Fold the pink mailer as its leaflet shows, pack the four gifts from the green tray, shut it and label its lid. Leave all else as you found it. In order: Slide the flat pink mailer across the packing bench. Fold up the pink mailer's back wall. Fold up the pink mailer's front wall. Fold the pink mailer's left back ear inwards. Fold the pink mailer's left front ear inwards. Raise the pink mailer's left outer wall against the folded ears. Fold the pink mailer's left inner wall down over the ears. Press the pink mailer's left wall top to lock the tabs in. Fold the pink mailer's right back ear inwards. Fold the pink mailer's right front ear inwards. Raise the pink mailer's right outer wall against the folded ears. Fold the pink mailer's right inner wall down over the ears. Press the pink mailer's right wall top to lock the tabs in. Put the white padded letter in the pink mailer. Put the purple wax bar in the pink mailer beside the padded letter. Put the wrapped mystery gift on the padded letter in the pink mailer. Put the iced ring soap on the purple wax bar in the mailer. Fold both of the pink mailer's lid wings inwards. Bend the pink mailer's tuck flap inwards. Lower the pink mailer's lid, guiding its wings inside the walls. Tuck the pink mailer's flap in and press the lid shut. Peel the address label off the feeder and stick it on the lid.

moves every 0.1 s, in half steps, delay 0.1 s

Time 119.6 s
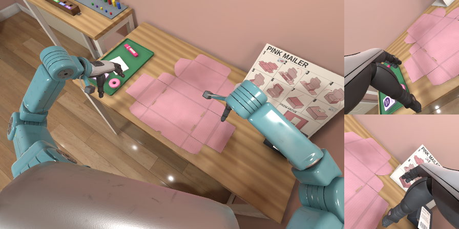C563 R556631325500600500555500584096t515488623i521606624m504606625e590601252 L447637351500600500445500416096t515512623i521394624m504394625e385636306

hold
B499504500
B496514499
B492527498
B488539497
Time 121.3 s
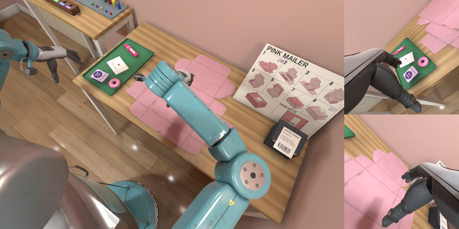C563 R511631339500600500557500582096t515488623i521606624m504606625e542601264 L402637367500600500443500417096t515512623i521394624m504394625e339636323

hold
hold
hold
hold
R500494500e498506500 L500496500
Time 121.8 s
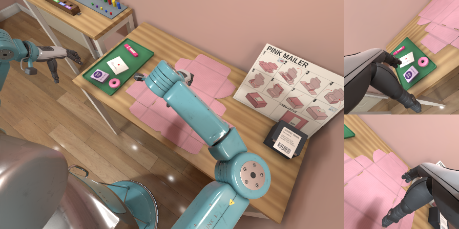C563 R510631339500600500557500582096t515488623i521606624m504606625e543601264 L401637367500600500444500417096t515512623i521394624m504394625e339636323

R500480498e488516504 L500482498e493476497
R498462498e478514503 L498464498e487454494
R498452498e472506502 L498450498e485440494
R500450500e468498503 L500448498e487436496
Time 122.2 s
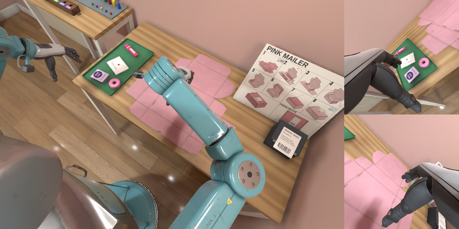C563 R510625338500600500556500583096t515488623i521606624m504606625e538603265 L401632367500600500444500417096t515512623i521394624m504394625e337627323

R502456502e468498501 L502454502e489440494
R502468502e469500498 L500466502e488448490
Re472514502 L500484502e491468491
hold
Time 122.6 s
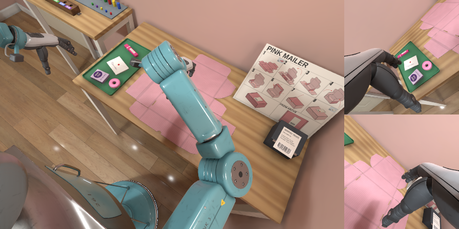C563 R510616339500600500557500582096t515488623i521606624m504606625e532604265 L401623367500600500444500417096t515512623i521394624m504394625e334616321

L502502502
Re496504503
R500496500
hold
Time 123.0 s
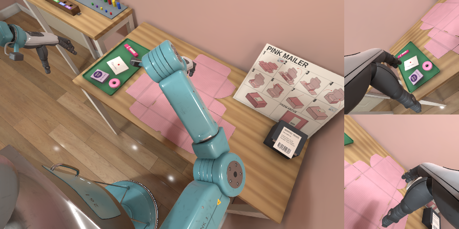C563 R510617339500600500557500582096t515488623i521606624m504606625e531605265 L402623367500600500444500417096t515512623i521394624m504394625e334616321

R508506499500498500500 L511506504498498498500
R535528493496494499500e532498473 L541522516491494493500
R562548485494490499500e548506456 L571536526484492490500
R576554483494490499500e545518451 L584542532482490488500e549504543
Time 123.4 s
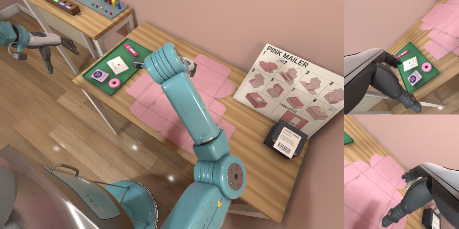C563 R515621338501600498554501584096t515488623i521606624m504606625e536606260 L407626369503600495446498416096t515512623i521394624m504394625e337614325

R574556483494490499500 L586542532484488486500e569534540
R570554484494488499500 L586542532484488486500
R572556481494488499500 L586544532482490487500
R574554483493488497500 L588544532482490487500
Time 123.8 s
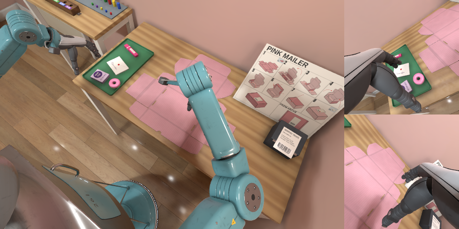C563 R531632334502600493547505588096t515488623i521606624m504606625e543611251 L425635376513598483452491413096t515512623i521394624m504394625e353621333

R572554483493490497500 L585544530484490486500
R572556483494490499500 L583544530484488486500
R572556481494488499500 L583546530484488486500
R572556481493488497500 L585546530484488486500
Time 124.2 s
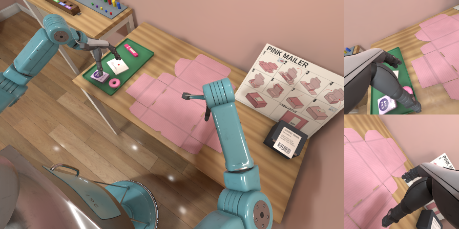C563 R546644330504599489540509591096t515488623i521606624m504606625e547614243 L444645382524593471458483411096t515512623i521394624m504394625e369628337

R572554483493488497500 L585544530484488486500
R570556484494490499500 L583544530482490487500
R570556484494490499500 L583548530482490487500
R566560484493490497500 L581552530484488488500
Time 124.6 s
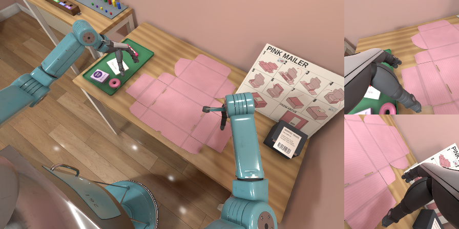C563 R562656326506599484532513594096t515488623i521606624m504606625e548616240 L462654388535585461463475411096t515512623i521394624m504394625e387629338

R555568488496492499500 L571562526488490490500
R535580493498494498500 L545578518493494491500
R518576495 L522580509495496495500
R504546497 L507550503
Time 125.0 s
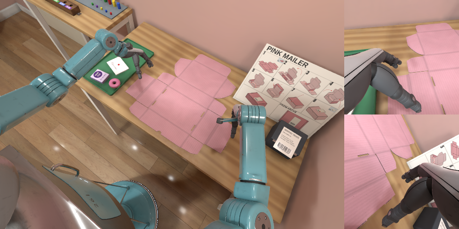C563 R572672324508598481527516595096t515488623i521606624m504606625e546620240 L475668392543579456466469411096t515512623i521394624m504394625e399630337

hold
R500500500500500500500
hold
hold
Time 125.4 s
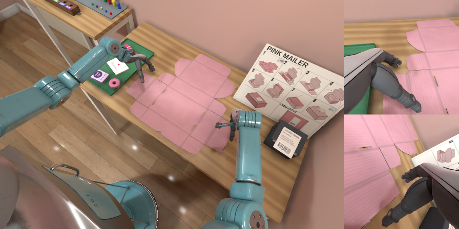C563 R572675324509598481527516595096t515488623i521606624m504606625e546620240 L475672393543579456466469411096t515512623i521394624m504394625e399630336

R498522500 L498524500
R493542495 L493544495
R483536480 L483536478
R474512463 L472512462
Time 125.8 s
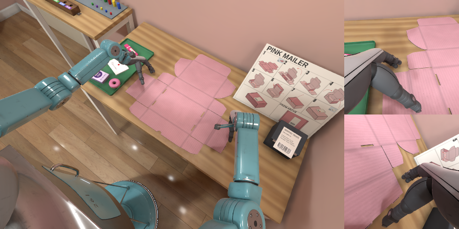C563 R571681323509598481527516595096t515488623i521606624m504606625e545623238 L474678392543579456466469411096t515512623i521394624m504394625e398633334

R464500445 L460502445500498500500
R454500436 L454502432
R452500432 L451502426
R451500430498498500500 L451502426
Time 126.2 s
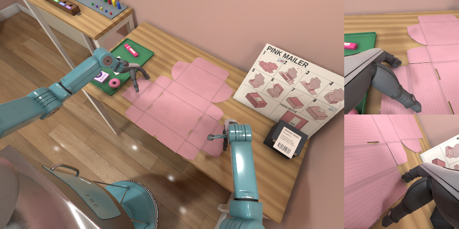C563 R563681312509598482527515595096t515488623i521606624m504606625e549627223 L466678380544579458467470410096t515512623i521394624m505393625e382642327

R451500430 L451502428
R454502434 L451502430
R459502443e508492444 L456502438m499502501
R467502454 L466502450
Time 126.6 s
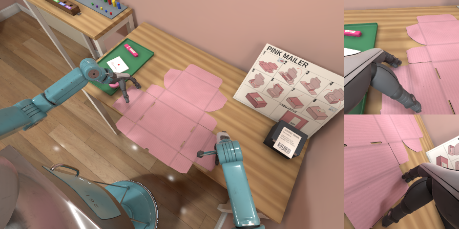C563 R553681297510598482526515595096t515488623i521606624m504607625e550627209 L456678365544579458467470410096t515512623i521394624m505393625e368646319

R482502474i500499500 L482502472m498502500
L492502489
R500502500
L500502500
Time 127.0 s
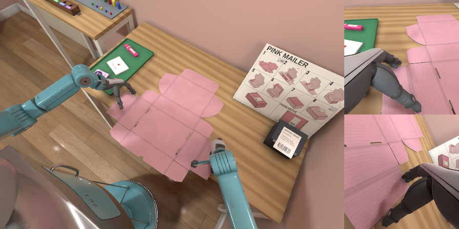C563 R550681292509598482526515595096t515488623i521606624m504607625e551626206 L453678360544579457467470410096t515512623i521394624m504394625e364646317

Ri501499501
R493486505500496498500 L503490504
R480460513502492490500 L505468507498498500500m499501501e503488520
R462452520505488481500 L510456515493496497500m500500501
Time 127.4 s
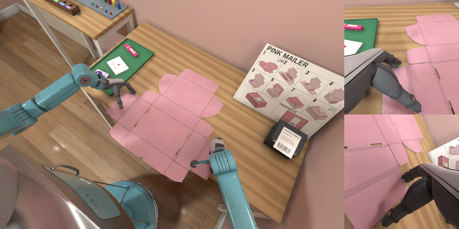C563 R548678293513598483524514596096t515488623i522605624m504607625e551626207 L453675361544579457467469411096t515512623i521394624m503395625e365645319

R444474520506482475500 L513464522489494492500m501499500
R434494520508478471500i499501500 L518478526484494490500
R430502520508478471500 L520488525484494490500
R430504520508478471500 L518492526484492488500
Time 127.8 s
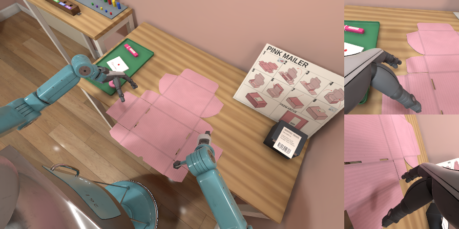C563 R536674298534594492512505599096t515488623i521605624m504607625e548630212 L457669366551571451469462413096t515512623i521394624m504394625e369644322

R430504518508478471500 L518494524484492488500
R430504518508478471500 L518494524484492490500
R432504518508478471500 L518494524484492490500
R432504518510478470500e470524533 L518494524484492488500
